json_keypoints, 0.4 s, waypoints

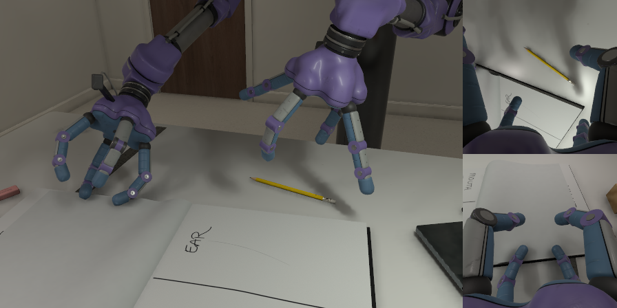R 926 -151 55, 81 23 -54, -17 -79 -60, 80, tips 0 -50 179, 50 0 179, 0 50 179, -50 0 179. L 682 117 102, 12 -33 -94, -97 16 -18, 133, tips 0 81 179, 146 0 158, 0 -71 179, -146 0 158. Camera 1275 425 430, -70 -54 -46, -59 81 -4
{"right": {"points": [828.5, -178.8, 119.1, 934.2, -111.8, 84.3, 917.3, -190.2, 24.9], "thumb": [0.0, -49.5, 178.8], "index": [49.6, 0.0, 179.0], "middle": [0.2, 49.8, 178.9], "ring": [-49.8, 0.0, 179.0]}, "left": {"points": [668.4, 156.4, 214.1, 607.9, 129.5, 88.1, 756.5, 105.0, 114.9], "thumb": [0.0, 81.5, 178.9], "index": [145.7, 0.1, 157.9], "middle": [0.0, -71.0, 178.7], "ring": [-146.1, 0.2, 157.6]}}

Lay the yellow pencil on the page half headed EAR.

{"right": {"points": [824.1, -179.7, 111.0, 931.0, -106.5, 80.3, 911.6, -197.4, 12.2], "thumb": [0.0, -49.7, 178.8], "index": [49.4, 0.0, 179.1], "middle": [-4.7, 64.9, 181.8], "ring": [-52.9, 1.9, 180.1]}, "left": {"points": [671.5, 141.1, 209.9, 622.4, 121.4, 86.3, 742.6, 112.5, 99.5], "thumb": [0.0, 67.1, 178.9], "index": [146.1, 0.2, 157.6], "middle": [0.0, -51.7, 178.8], "ring": [-146.4, 0.2, 157.0]}}
